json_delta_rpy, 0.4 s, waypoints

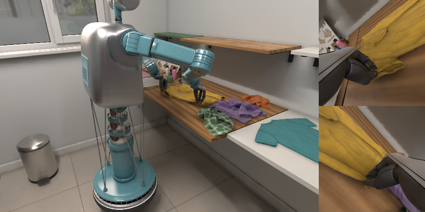R 487 -198 815, 0 0 -100, 100 9 0, 0, tips 16 39 125, 21 51 126, 5 50 125. L 382 87 826, 0 0 -100, -91 -41 0, 0, tips 18 -47 121, 23 -57 125, 4 -52 123. Base. Camera -313 -1118 1328, 44 80 -41, 87 -49 -2

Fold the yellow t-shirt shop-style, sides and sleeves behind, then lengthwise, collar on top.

{"right": {"position": {"x": 4.0, "y": 0.2, "z": 8.4}, "rotation": {"roll": 0.0, "pitch": -0.1, "yaw": 0.0}, "thumb": {"thumb_x": 4.8, "thumb_y": 41.4, "thumb_z": -22.8}, "index": {"index_x": -3.4, "index_y": -28.0, "index_z": -14.8}, "middle": {"middle_x": 0.3, "middle_y": -12.9, "middle_z": -7.7}}, "left": {"position": {"x": 5.4, "y": 1.2, "z": 12.7}, "rotation": {"roll": 0.0, "pitch": 0.0, "yaw": 0.2}, "thumb": {"thumb_x": 2.4, "thumb_y": -25.0, "thumb_z": -14.3}, "index": {"index_x": -3.7, "index_y": 23.9, "index_z": -11.8}, "middle": {"middle_x": 1.0, "middle_y": 7.3, "middle_z": -4.0}}, "base": {"forward": 0.1, "left": 0.0, "turn_left": 0.0}}
